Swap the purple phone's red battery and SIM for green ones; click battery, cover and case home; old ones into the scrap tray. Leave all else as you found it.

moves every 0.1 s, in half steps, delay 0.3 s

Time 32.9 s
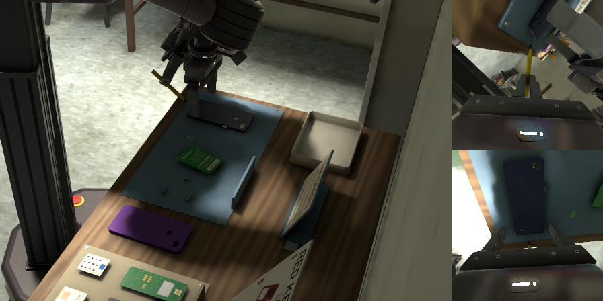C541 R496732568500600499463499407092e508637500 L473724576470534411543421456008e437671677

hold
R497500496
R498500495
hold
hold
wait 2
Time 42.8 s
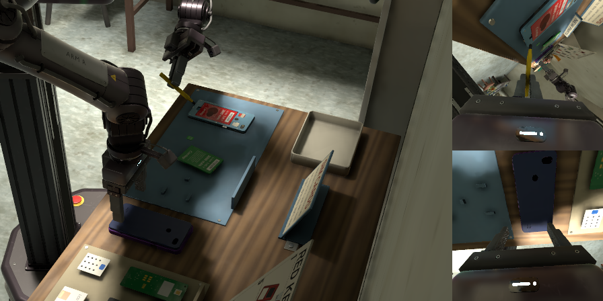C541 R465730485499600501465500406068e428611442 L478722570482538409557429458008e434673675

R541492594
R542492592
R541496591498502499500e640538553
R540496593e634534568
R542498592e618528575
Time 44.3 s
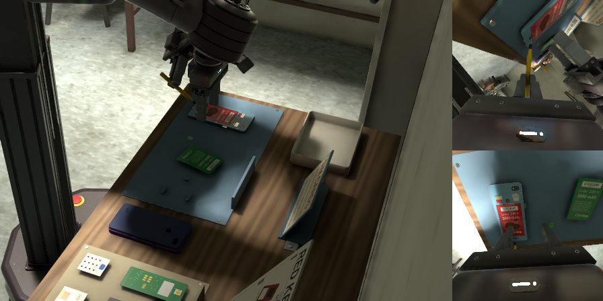C541 R501729559499600500462500407059e507633491 L479722571482538409557429459008e434673675

R501500503
hold
hold
hold
hold
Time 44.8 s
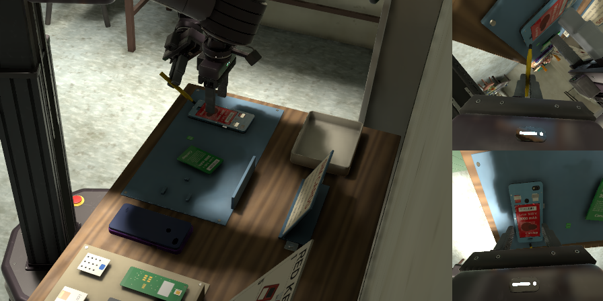C541 R504729564500600500462500407059e509633497 L478722571482538409557429459008e434673675

hold
R497500496
hold
hold
R498498499
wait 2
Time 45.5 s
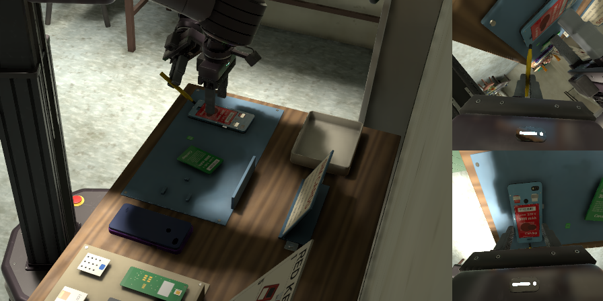C541 R504730564500600500462500407059e509633496 L479722571482538409557429459008e434673675

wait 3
R498504499 L501502498
R499512497 L501504498502500501500
R499520497 L504508497
R499522497 L507510495502502501500
R499520497 L506510494
R499514497 L505508496
R497512498500502500500 L504506497
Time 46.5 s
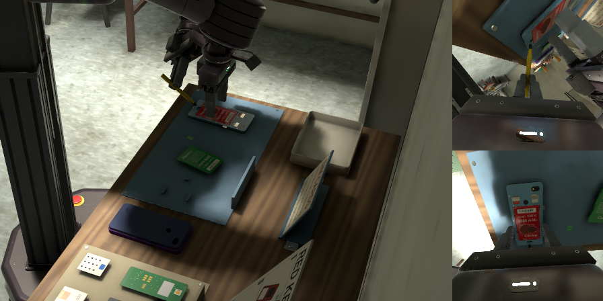C541 R504733564500600500462500407059e508634496 L479723570481539410557429458008e435673675

R498510499 L505504496
R498510499 L507502495
R498512499 L512502495
R498514499500500500500 L515502494
L516502493
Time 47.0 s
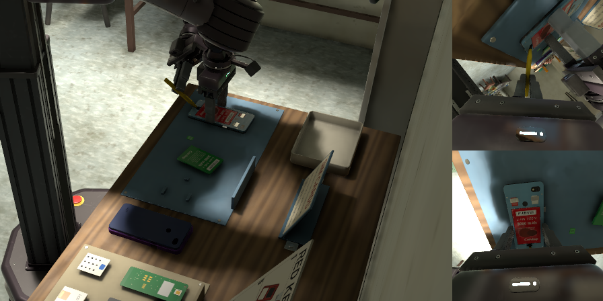C541 R504736564500600500462500408059e508636497 L481725569481539410557430457008e437674673

R496514500 L516500493
L517498494
L516496495
L515492494
L514488496
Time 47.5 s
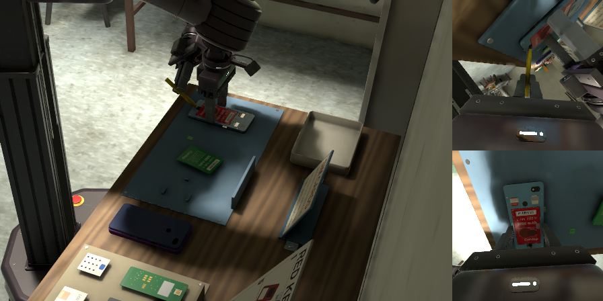C541 R504736564500600500462500408059e508636497 L482725569479539410558431456008e439675672

L511486497
L508488498
L505492498
L503494499
R497512498 L501494498
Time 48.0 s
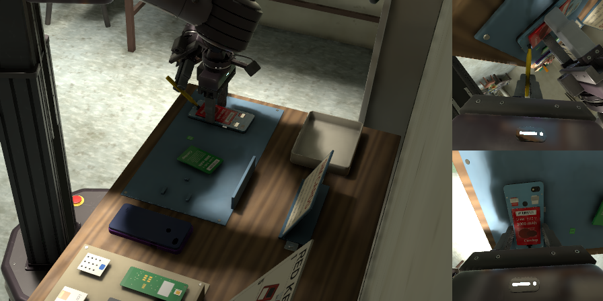C541 R504736564500600500462500408059e508636497 L482723569479540411558431456008e439675672

hold
R498512499
hold
hold
R498512499500500500494
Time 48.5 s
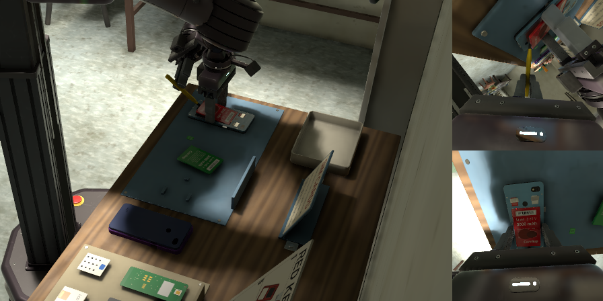C541 R504736564500600500462500408059e508636497 L482722569480539410557430457008e438674673

hold
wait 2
R498512499500500500494
hold
R498512499500500500494
hold
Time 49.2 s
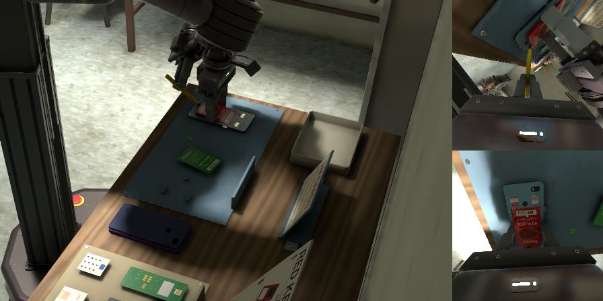C541 R504736564500600500462500408055e508636497 L482722569480539410557430457008e438674673

hold
L498498499
L495498502
R497508498 L489496503500496500500
R497502498 L483494502501492503500
R497490498 L485490498501484503500
R501478498 L485488494503478504500
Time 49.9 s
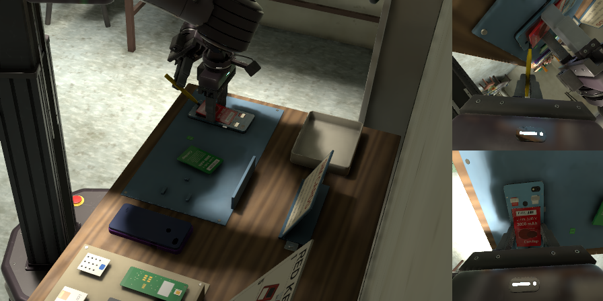C541 R504736564500600500462500408054e508636497 L481722569481539410557430457008e437674674

R517468491499500497500 L486486492503476504500
R536468481 L490488492503476504500
R560472470499498497500 L495492493501482503500
R581480461498498495500 L497496494502490501500e476500494
R591486457498498495500 L499498497500494500500
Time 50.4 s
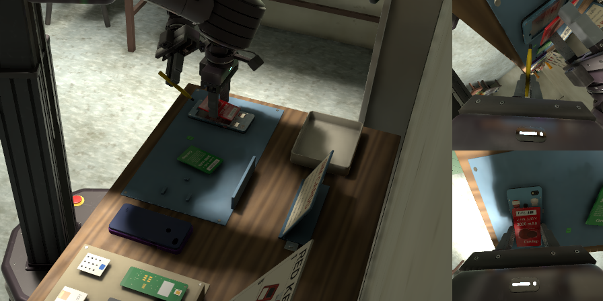C541 R507731563501600500462500407054e508634495 L478719569496540409566432467008e426671677

R592490455498498495500 L497500498500498500500
R592492455498498495500e500478488
R592494455497498494500e502480497
R592496455497498494500e501486498
R592498455499498493500e505492507
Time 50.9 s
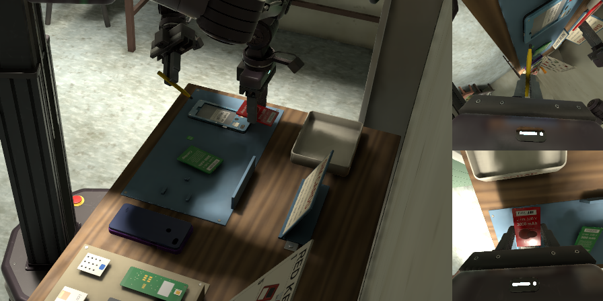C541 R530727552505600498464500407054e507627489 L477718568502541409569433472008e420670676

R591502457499498493500
R582508459498498495500
R563520469497498496500
R541534480497498496500
R519540490
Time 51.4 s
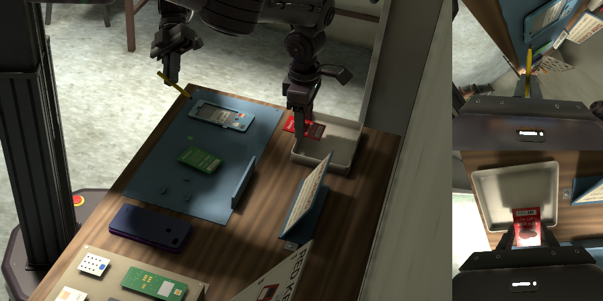C541 R555727539510599497466500406054e508623489 L477718568502541409569433472008e420670676

R505536496
R498524499
R498512499501500498512
hold
hold
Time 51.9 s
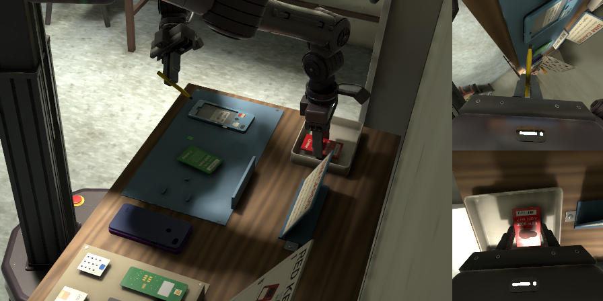C541 R564736536511599496467500406054e509628495 L477718568502541409569433472008e420670676

hold
hold
hold
hold
hold
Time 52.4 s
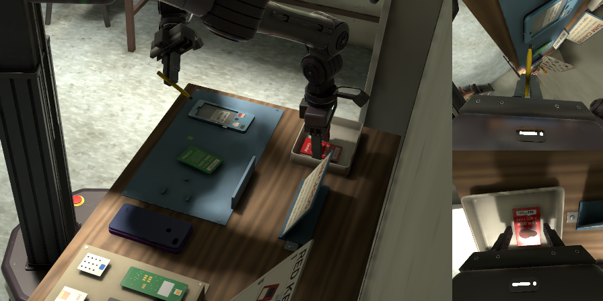C541 R564737536512599496467500406066e509629495 L477718568502541409569433472008e420670676

hold
hold
L499498497
hold
L497500498
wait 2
R497490501 L513500498
R497478501500500500460 L531502494499500497500
R492466502500500500460 L556504490498500495500
R481460510501500503460 L573506488498500495500
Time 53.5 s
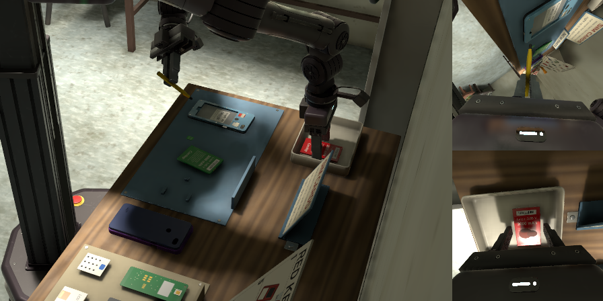C541 R564737536512599496467500406066e509629495 L477718567502541409569433472008e420670676

R459464525501502503500 L576508487498500495500
R435476539502504505460 L570510486497500496500
R418486548503504506473 L553510486499500497500
R411494553502502508500e502502505 L536512488
R408500554502502508500 L521510491
